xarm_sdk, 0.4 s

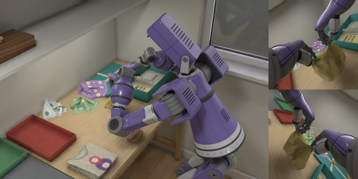R 514 -101 223, 15 8 -98, 87 46 17, 0, tips 15 52 121, 21 63 125, 4 53 123, -12 55 121. L 522 1 223, 16 -8 -98, -89 42 -17, 0, tips 17 -44 124, 23 -57 125, 5 -54 126, -13 -50 122. Base. Camera -424 1304 1281, 44 -70 -55, -85 -53 0
right.set_servo_cartesian([514.1, -100.9, 222.9, 170.0, -0.2, 117.7])
right.set_gripper_position(0)
right.move_thumb(15.1, 52.3, 121.1)
right.move_index(21.4, 62.7, 125.1)
right.move_middle(4.4, 52.5, 122.9)
right.move_ring(-12.4, 54.9, 121.3)
left.set_servo_cartesian([521.9, 1.4, 223.3, -169.9, -0.1, -115.3])
left.set_gripper_position(0)
left.move_thumb(16.7, -43.6, 123.8)
left.move_index(23.2, -56.6, 125.1)
left.move_middle(4.7, -53.8, 125.8)
left.move_ring(-12.7, -49.6, 121.8)
base.move(0.0, 0.0, 0.0)

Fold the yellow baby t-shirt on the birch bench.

right.set_servo_cartesian([514.0, -100.9, 222.8, 170.0, -0.2, 117.6])
right.move_thumb(18.6, 74.2, 108.3)
right.move_index(20.1, 44.2, 118.1)
right.move_middle(4.7, 49.1, 121.1)
right.move_ring(-12.4, 55.0, 121.3)
left.set_servo_cartesian([521.9, 1.5, 223.2, -170.0, -0.1, -115.3])
left.move_thumb(19.0, -73.8, 107.5)
left.move_index(20.1, -39.5, 117.4)
left.move_middle(4.8, -42.5, 119.8)
left.move_ring(-12.7, -50.2, 121.1)
base.move(-0.1, 0.0, 0.0)
